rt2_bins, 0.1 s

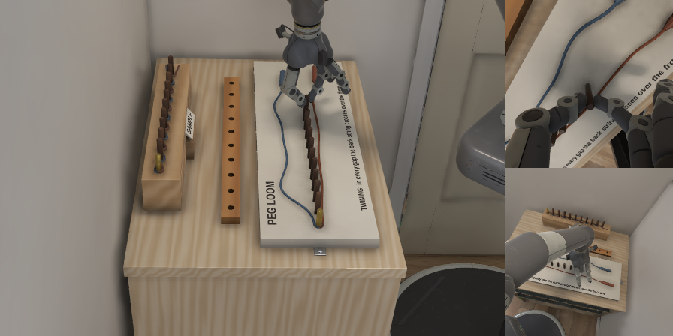R 539 189 894, -1 -7 -100, -23 -97 7, 6, tips 0 -14 175, 30 103 173, 0 15 177, -30 99 175. Base. Camera -327 1425 1862, 50 -60 -62, -76 -65 2

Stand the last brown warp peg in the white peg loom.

0 128 127 124 128 128 128 255 128 133 125 128 128 128 128 120 122 128 128 128 128 128 128
